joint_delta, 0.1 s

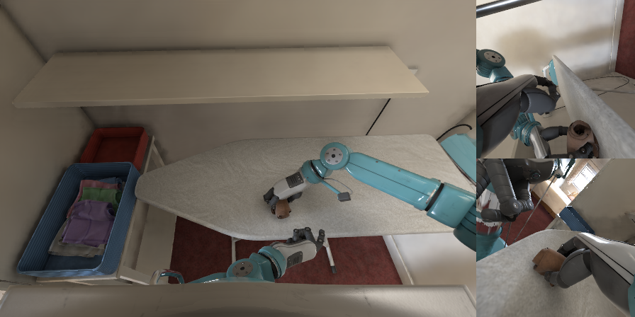R joints 42 40 -68 87 96 -57 -75, 362 -125 901, -3 10 -99, -21 97 10, 18, tips 15 29 124, 21 62 125, 4 63 125. L joints 4 7 -72 97 -41 -28 -16, 282 -158 938, 84 -20 -50, 15 98 -14, 0, tips 32 -78 94, 29 -110 121, 5 -40 64. Torso joints 456. Base. Head 0 54. Camera 100 0 1503, 58 0 -81, 0 -100 0

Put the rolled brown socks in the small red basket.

R500505502509499502509499t500500500i500501500m500500499 Lt500500500i500500500m500501500 B500500500
